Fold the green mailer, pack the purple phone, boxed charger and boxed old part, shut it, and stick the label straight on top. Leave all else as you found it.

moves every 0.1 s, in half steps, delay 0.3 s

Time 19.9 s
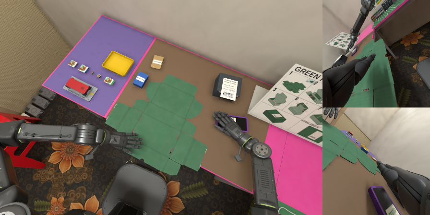C571 R575683288474590535447456573025t548587562i523620582m504628586r485618586l466599576e577634190 L456679265504600500400504507024t547413562i523380581m504372586r486378582l467397571e359619264

R494526505 L499532498505500497500
R496524505506500502500e489512518 L499524498509500496500
R496522505504500501500e487510517 L498520499510500495500
R496518505504500501500e489510518 L499520498510500495500
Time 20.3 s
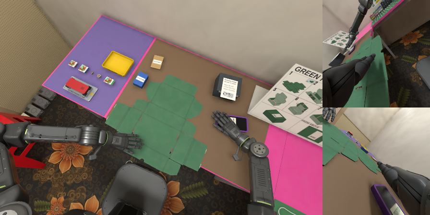C571 R575687289473589537448454572025t546587562i523620582m504629586r485622582l466603571e575637192 L456688265504600500400504507024t547413562i523380581m504372586r486378582l467397571e360623264

R495514503 L498520499512498495500
R498510501501500502500l500500501 L500520500514500496500
R500508500 L501518502511500497500
R498506501 L502514501509500496500
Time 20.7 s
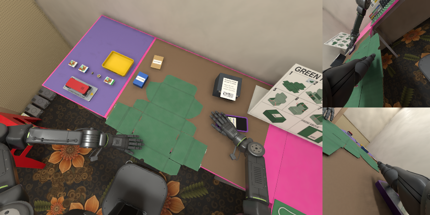C571 R574691290472588539448452571025t546587562i523620582m504629586r485622582l466603571e573639195 L456691265507600505400506507025t547413562i523380581m503370584r486378582l467397571e360625263

R498504501 L500510500m500502503
Lm500502503r499501501
Rl500500499
hold
